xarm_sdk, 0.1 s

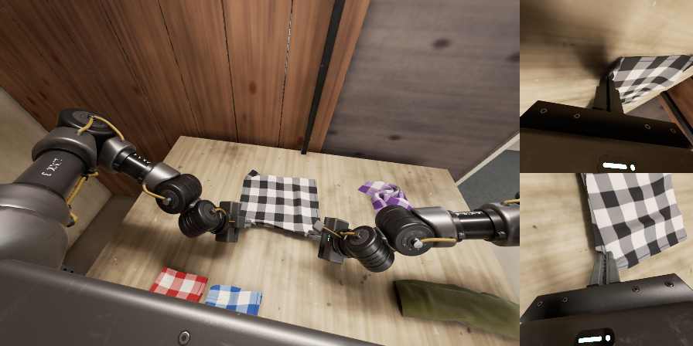R 398 -103 843, 40 43 -81, 91 -9 41, 2. L 398 109 843, 41 -42 -81, 91 10 41, 2. Base. Camera 126 14 1447, 63 12 -77, 18 -98 0
right.set_servo_cartesian([398.3, -103.1, 842.9, 153.2, -25.4, 96.4])
right.set_gripper_position(17)
left.set_servo_cartesian([397.7, 109.4, 843.2, 153.1, 24.8, 84.1])
left.set_gripper_position(18)
base.move(0.0, 0.0, 0.0)

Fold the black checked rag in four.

right.set_servo_cartesian([399.0, -103.4, 844.5, 153.2, -25.4, 96.4])
right.set_gripper_position(18)
left.set_servo_cartesian([398.3, 109.0, 844.7, 153.0, 24.8, 84.1])
left.set_gripper_position(0)
base.move(0.1, 0.0, 0.0)
